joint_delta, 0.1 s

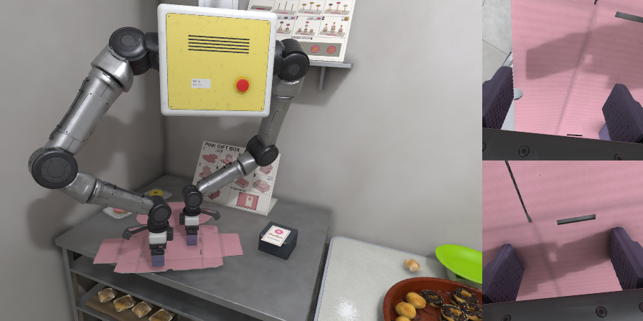R joints 25 1 -112 72 26 -63 12, 148 65 15, 0 0 -100, -100 1 0, 91. L joints -32 34 -54 104 -13 -59 -23, -4 178 52, 4 0 -100, 100 0 4, 94. Torso joints 694. Base. Camera -911 86 722, 92 -18 -34, -17 -98 5

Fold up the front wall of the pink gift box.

R493498495480498515493501 L490519507465493556517500 T499 B500500500
